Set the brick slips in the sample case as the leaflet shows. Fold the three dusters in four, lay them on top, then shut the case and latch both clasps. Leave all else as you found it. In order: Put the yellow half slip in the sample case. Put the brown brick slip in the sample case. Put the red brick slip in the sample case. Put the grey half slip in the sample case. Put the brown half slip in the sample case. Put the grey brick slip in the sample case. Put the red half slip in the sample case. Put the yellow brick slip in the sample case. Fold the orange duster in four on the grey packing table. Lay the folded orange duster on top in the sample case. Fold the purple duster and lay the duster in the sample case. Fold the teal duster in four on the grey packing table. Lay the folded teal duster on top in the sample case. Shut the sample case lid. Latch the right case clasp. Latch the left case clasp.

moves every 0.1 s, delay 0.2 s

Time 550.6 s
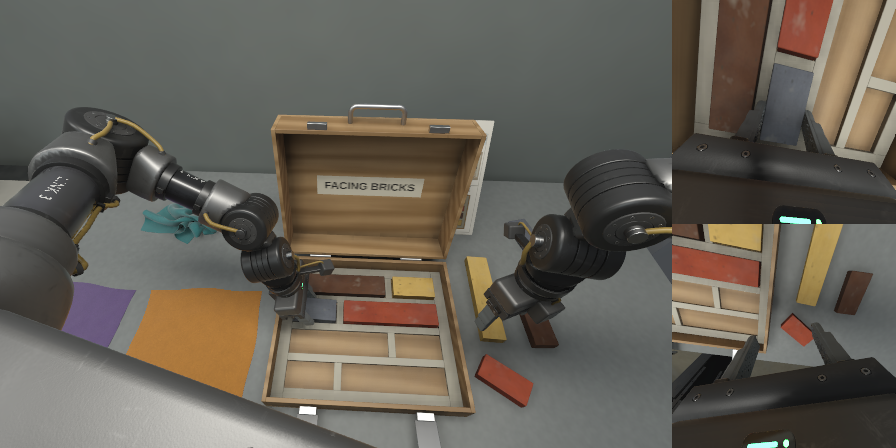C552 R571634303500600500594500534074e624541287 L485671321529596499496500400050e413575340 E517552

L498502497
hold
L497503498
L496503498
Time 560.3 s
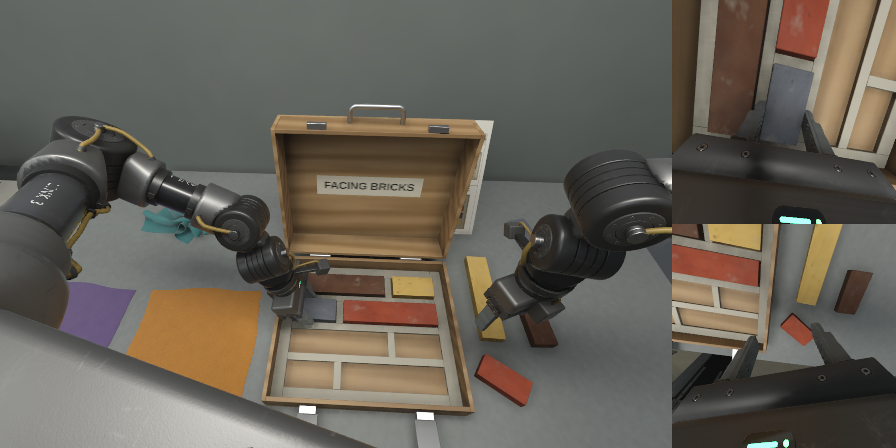C552 R571634303500600500594500534074e624541288 L485672322533594498494500400050e408577339 E517552

L498503501500495501500
L499503499499496501500
L500502499
L500502499500500501500
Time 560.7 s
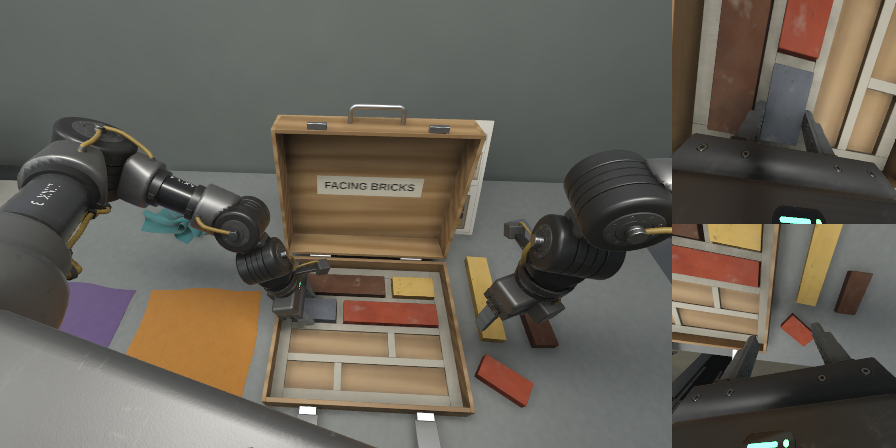C552 R571634303500600500594500534074e624541287 L485672321533594499497500400050e408577338 E517552

L500502499500504500500
L500502499500505500500
L500502499500505500500
L499502499
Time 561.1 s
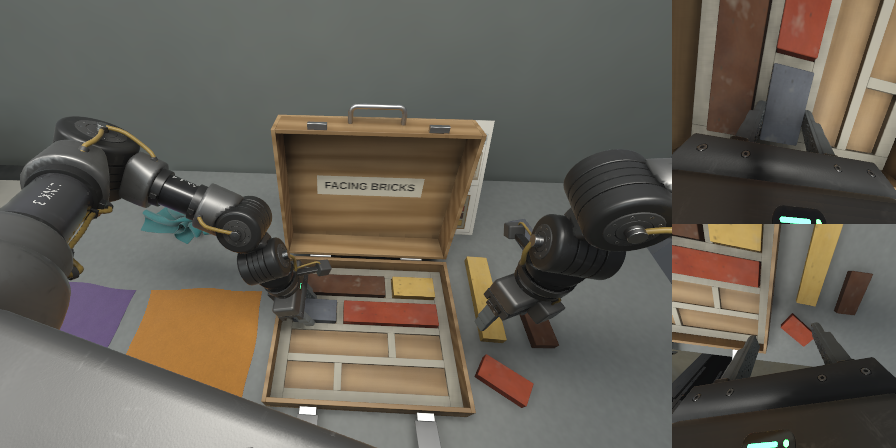C552 R571634303500600500594500534074e624541287 L485672321533595499495500400050e409577339 E517552

hold
L499502497
hold
L498502497
hold
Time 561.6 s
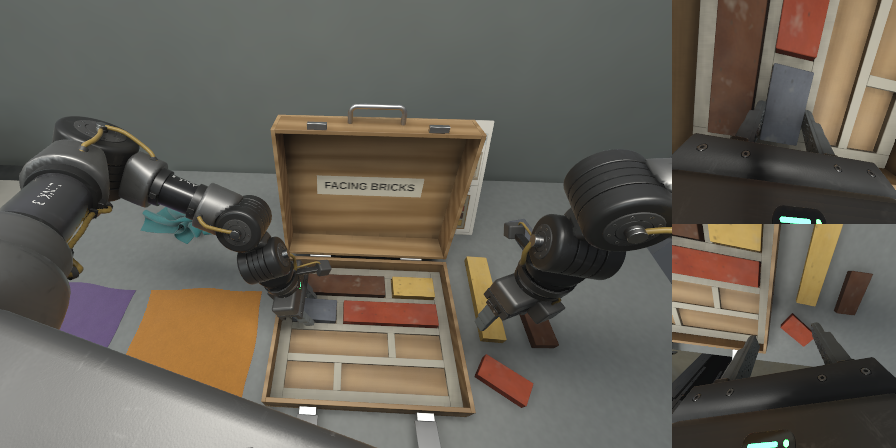C552 R571634303500600500594500534074e624541287 L485672321533595498494500400050e409577338 E517552

hold
L497503496
hold
L497502497
L496502497
L496502496
L497503496
L497503497
L496503497
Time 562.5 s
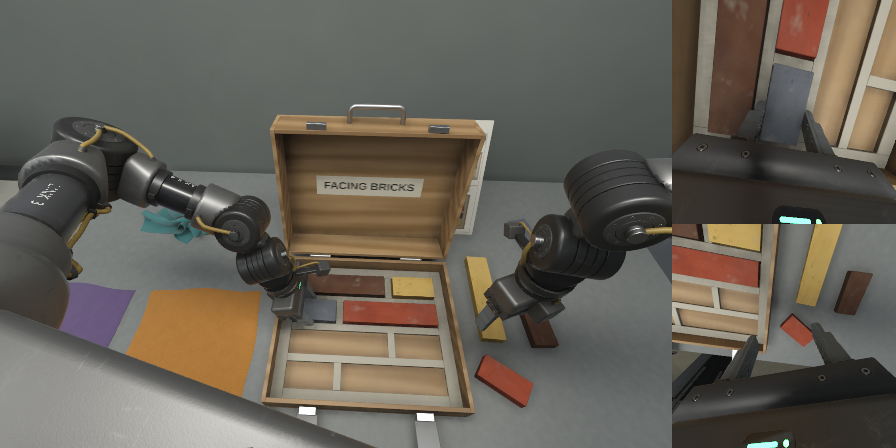C552 R571634302500600500594500534074e624541287 L485672321533594498494500400050e408577338 E517552

L497502496
hold
L497503495
hold
hold
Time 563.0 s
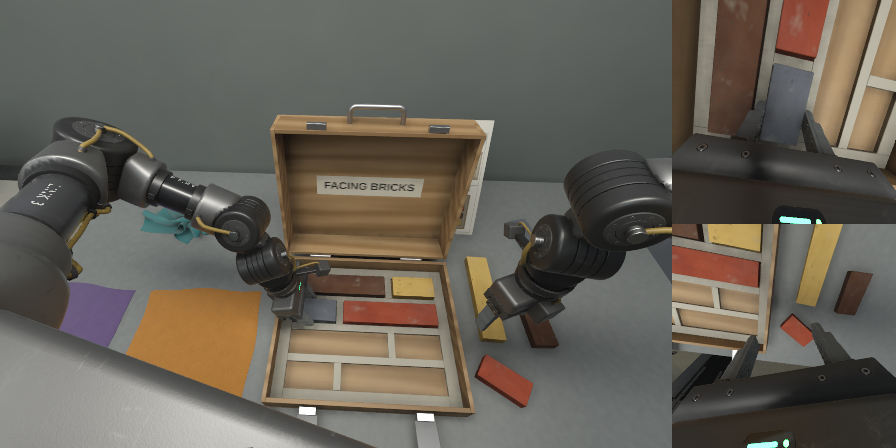C552 R571634302500600500594500534074e624541287 L485672321533594498494500400050e408577338 E517552

L497502494
L496502493
L496503493
hold
hold
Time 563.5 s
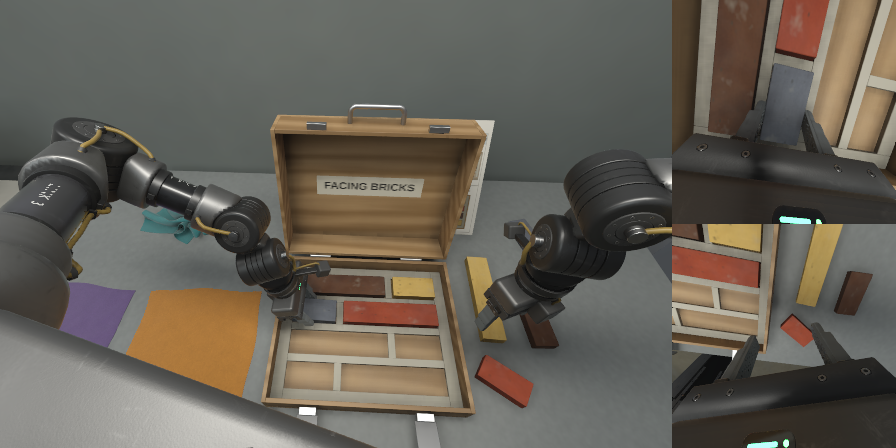C552 R571634302500600500594500534074e624541287 L485672320533594499494501400050e408577338 E517552

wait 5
L496503494498502501500
L496502495498500501500
hold
hold
hold
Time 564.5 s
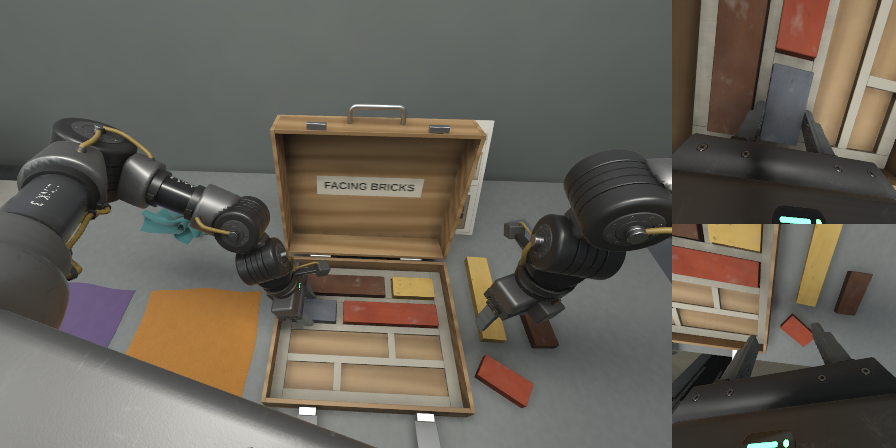C552 R571634302500600500594500534074e624541287 L485672321533594498495500400050e408577338 E517552

L499499499500500500500
hold
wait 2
L500499500500500500500
hold
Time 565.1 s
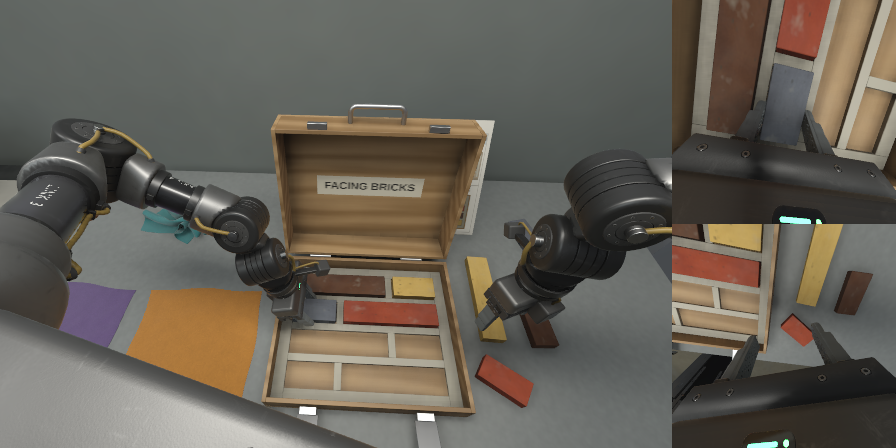C552 R571634303500600500594500534074e624541287 L485672321533594499496500400050e408578338 E517552

hold
hold
L500500500500500500510
L500500500500500500506
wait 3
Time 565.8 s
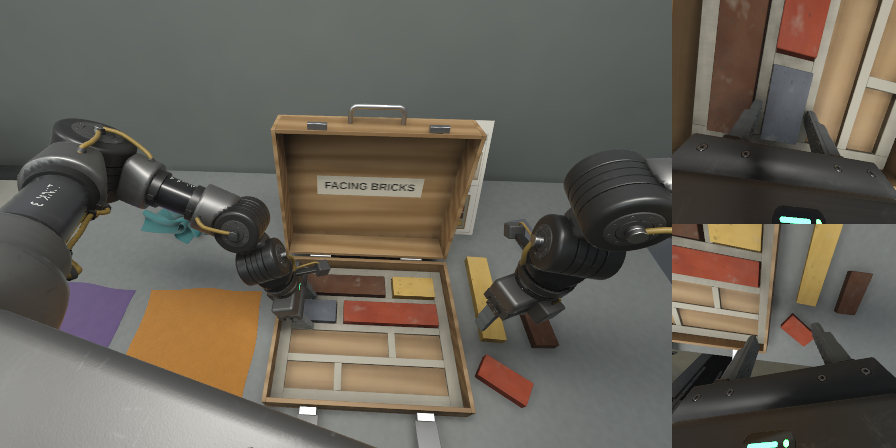C552 R571634303500600500594500534074e624541287 L485672321533594499496500400060e408578338 E517552

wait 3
L499500499499501501500
hold
L499500499500501501500
hold
hold
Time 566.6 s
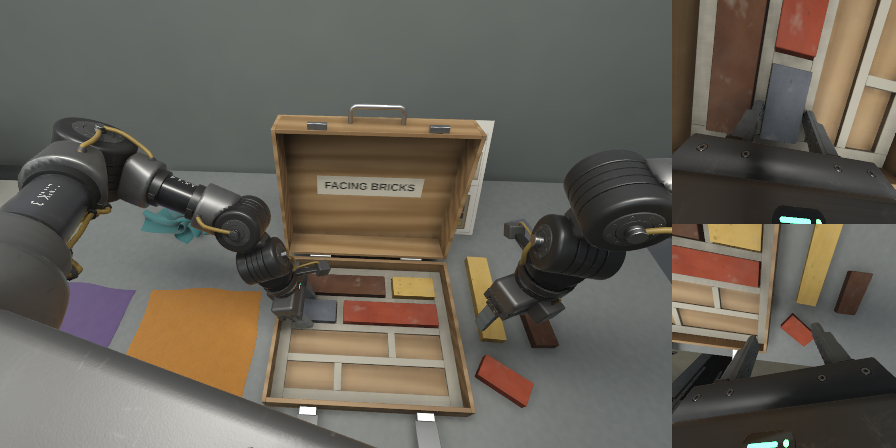C552 R571634303500600500594500534074e624541287 L485672321533594498495499400056e408577338 E517552

L500499500
L498496498
L496491496499500500500
L493483496499501501500
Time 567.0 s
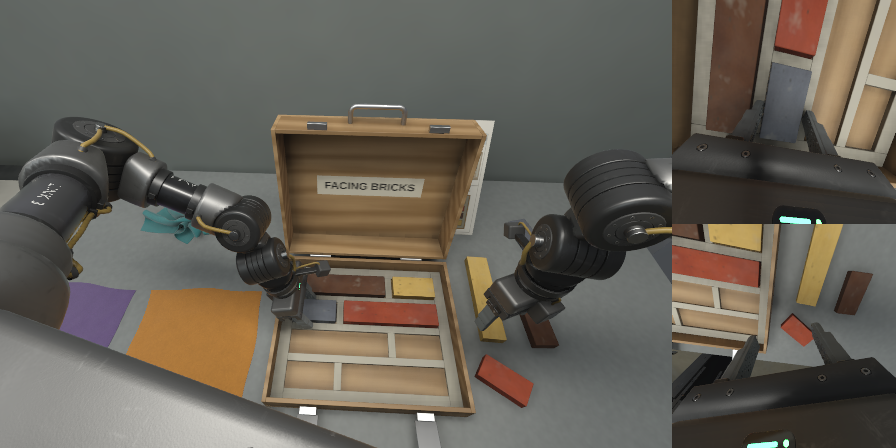C552 R571634303500600500594500534074e624541287 L484672320532595498494500400056e409577338 E517552

L491476496499501502500
L487470496499500504500
L484466497500499505503
L483469499501499506500
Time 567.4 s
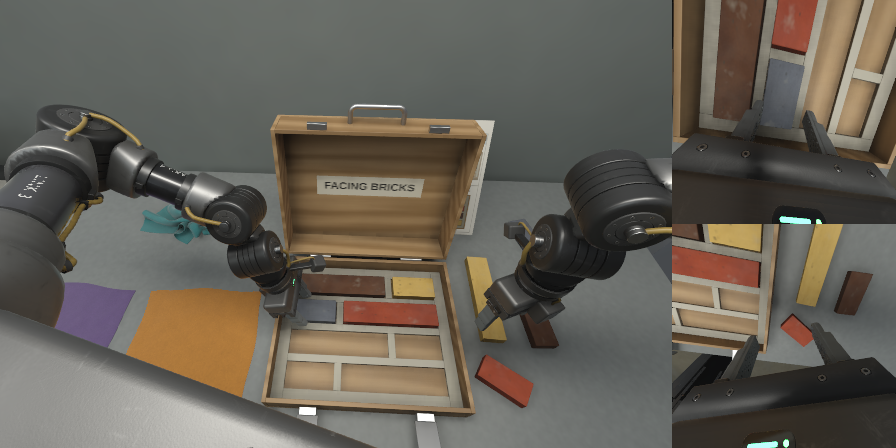C552 R571634302500600500594500534074e624541287 L481664319530595497494499400056e407573339 E517552

L483475500501499507504e504471506
L486482500500499507500
L489487501500499505500
L494493500500500503500
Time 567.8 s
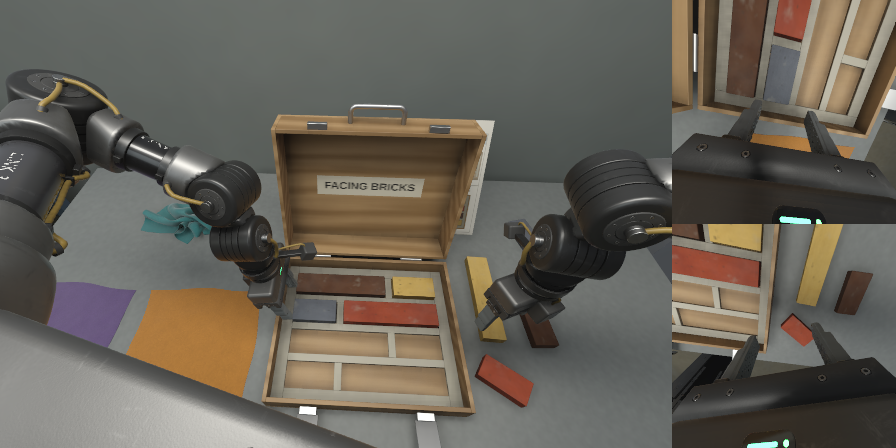C552 R571634303500600500594500534074e624541287 L474652318522597498495499400060e406561341 E517552

hold
L500500500
hold
hold
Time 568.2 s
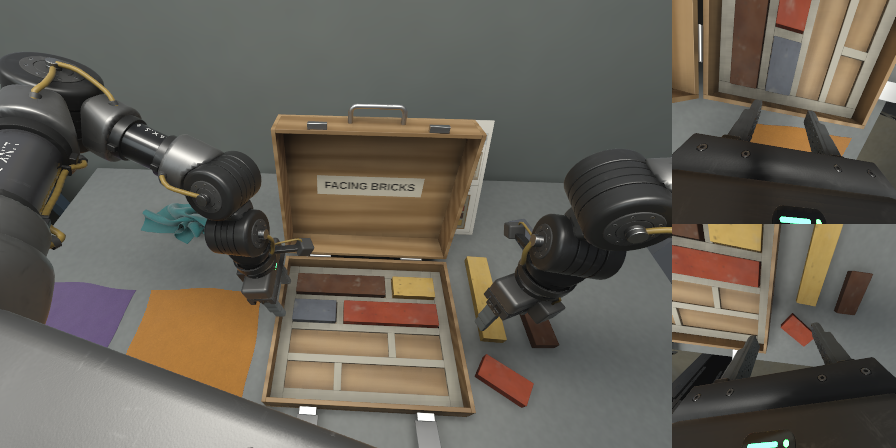C552 R571634303500600500594500534074e624541287 L472650318519598498496499400060e408557342 E517552

hold
hold
R507501501500502500500
R515502503500504500500
R525505506500506500500
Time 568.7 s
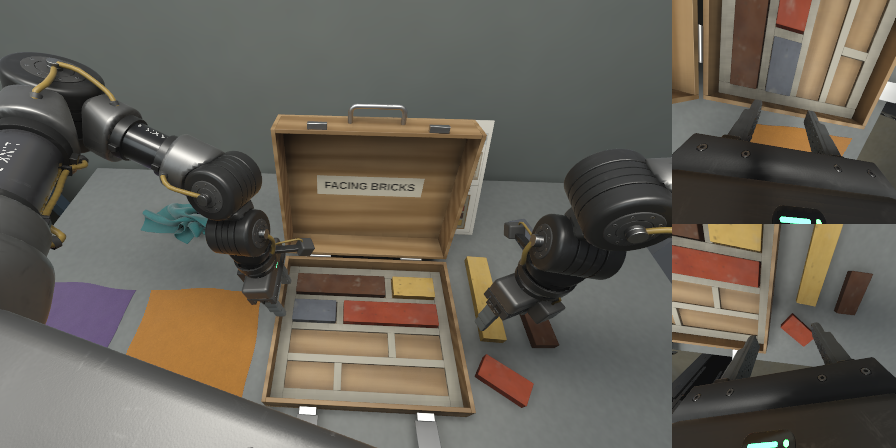C552 R571634303500600500594500534074e624541287 L472650318519598498496499400060e408557342 E517552

R532508508500507500500
R540513510500510500500
R544518511500511500500
R546522513500512500500
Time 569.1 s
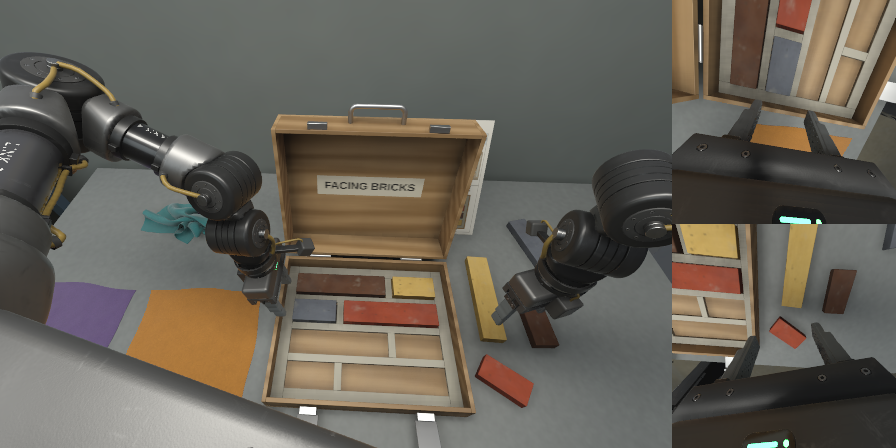C552 R582637306500600500597500526074e630543282 L472650318519598498496499400060e408557342 E517552

R544524514501511500500e514514483
R538526512501510499500e510514489
R532526511501508499500e505513494
R524524509500506500500
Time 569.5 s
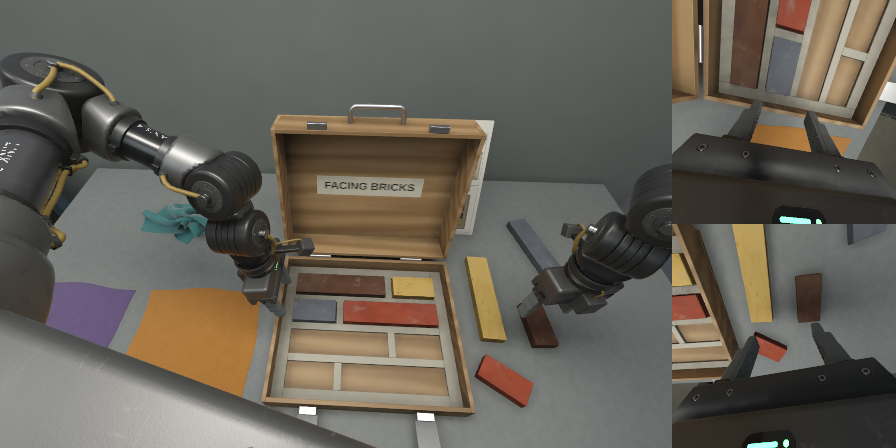C552 R600646311500600500600500510074e638549273 L472650318519598498496499400060e408557342 E517552

R518521507500505500500
R512517505
R509512504501502499500
R504506502
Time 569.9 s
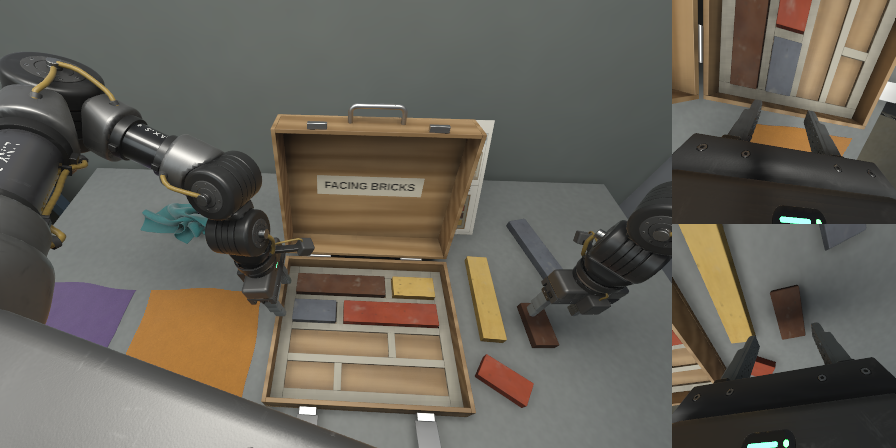C552 R609655314500600499600500502074e639554272 L472650318519598498496499400060e408557342 E517552

hold
hold
hold
hold
hold
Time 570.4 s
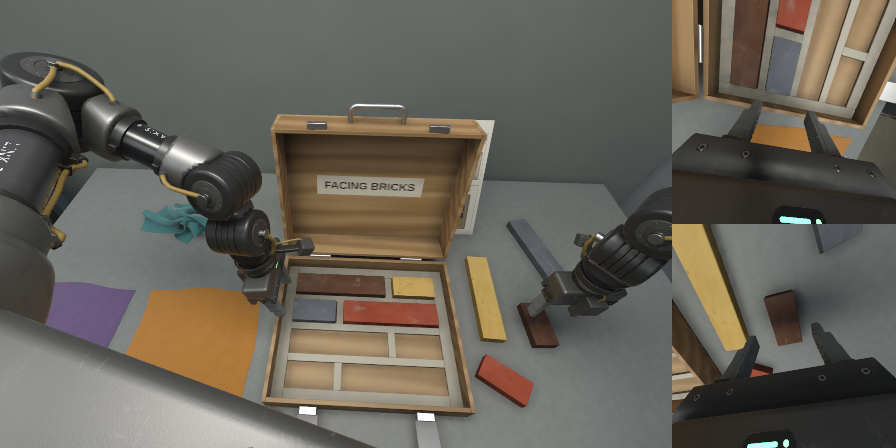C552 R611658315500600500600500500074e639556272 L472650318519598498496499400060e408557342 E517552

hold
R500506500500500500497
R501514500500500500496
R501524499
R501529499500501500495
R500529499
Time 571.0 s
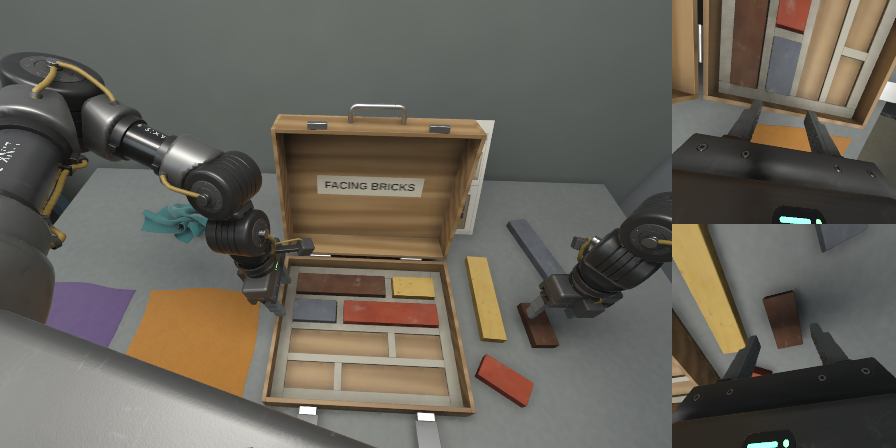C552 R612662315500600500600500500070e639558272 L472650318519598498496499400060e408557342 E517552

R500524500
R500517500
R500512500
R500507500
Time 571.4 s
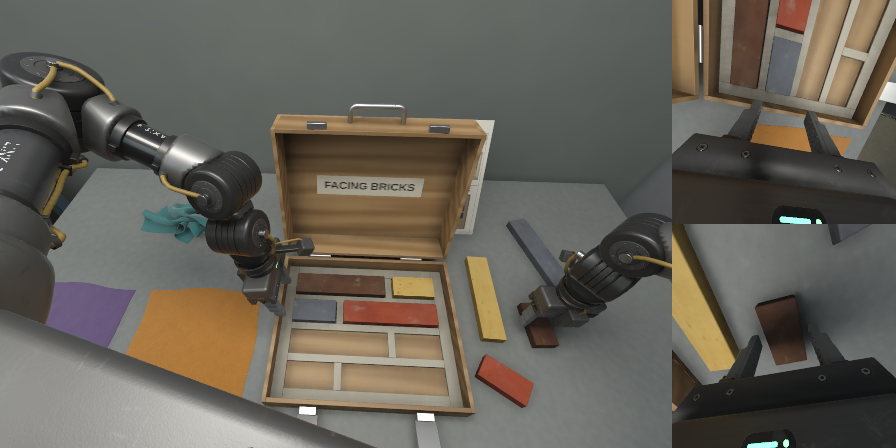C552 R612673315500600499600500499065e637566273 L472650318519598498496499400060e408557342 E517552

R500502500500500500497
R500500500
Re499496502
hold
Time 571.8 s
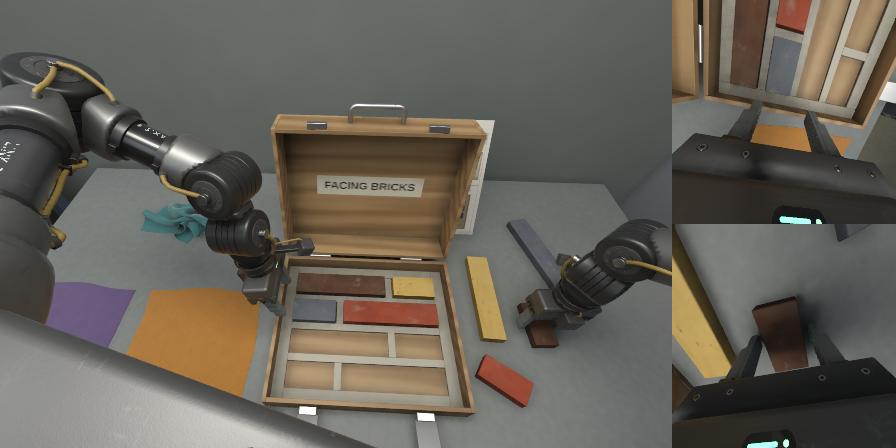C552 R612675315500600500600500499065e636568273 L472650318519598498496499400060e408557342 E517552

hold
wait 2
R500500500500500500460
R500500500500500500460
R500500500500500500460
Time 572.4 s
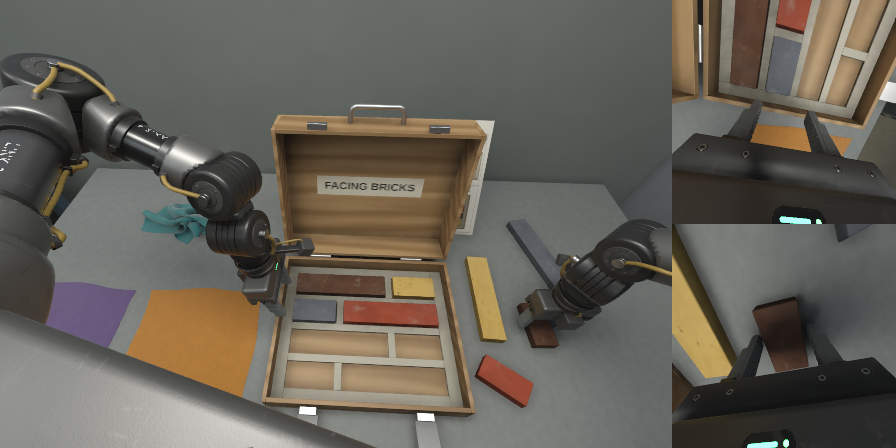C552 R612675315500600500600500499062e636567274 L472650318519598498496499400060e408557342 E517552

R500500500500500500460
R500500500500500500490
R500500500500500500490
R500500500500500500490
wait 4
R500492500
R499484500
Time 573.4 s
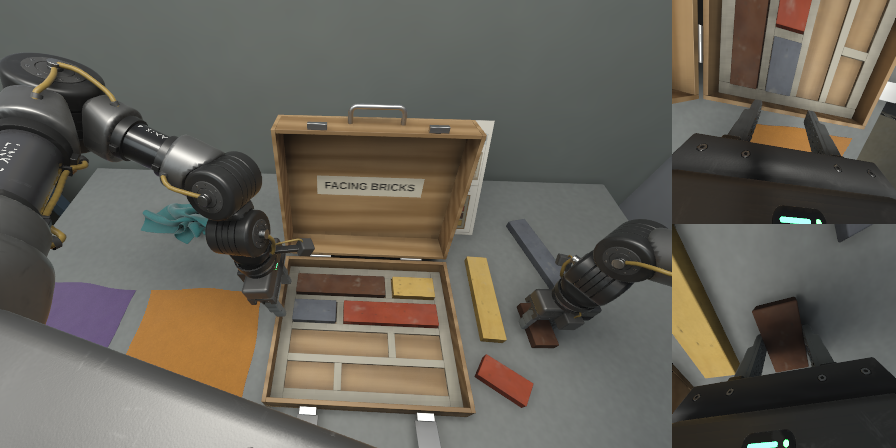C552 R612675315500600500600500499049e636567274 L472650318519598498496499400060e408557342 E517552

R498473500
R496467499500498500500
R489466498500494500500
R482470496500488500500
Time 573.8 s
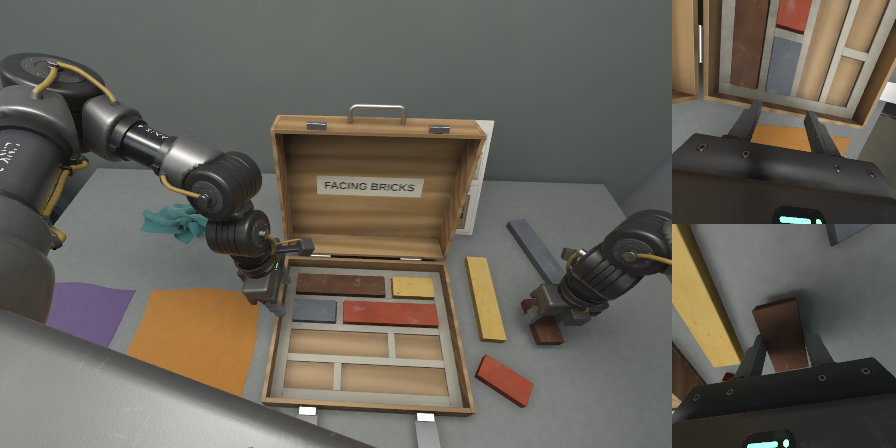C552 R611668315500600500600500499049e637564273 L472650318519598498496499400060e408557341 E517552

R478479495500484500500
R478486494500482500500e495488508
R478491494500481500500
R479493494499481500500
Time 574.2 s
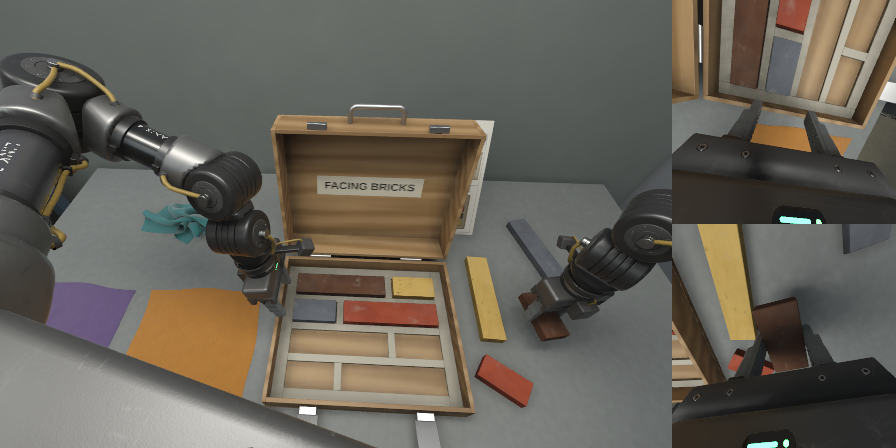C552 R604657313500600500599500517049e638557273 L472650318519598498496499400060e408557342 E517552

R478494494499481501500
R478495494500482501500
R479496494500482500500
R478496494500481500500
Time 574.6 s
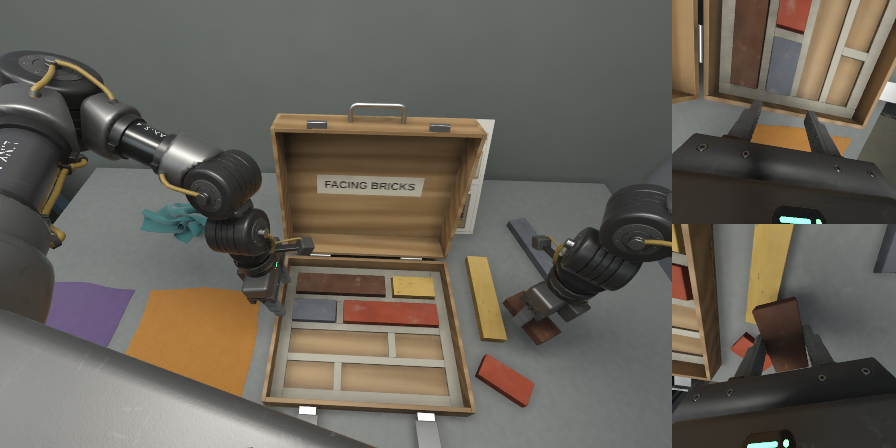C552 R596654311500600500592500540049e635553277 L472649318519598498496499400060e408556342 E517552

R477497493500481500500
R477497493500481500500
R476498494500481500500e486495514
R474498495500481500500
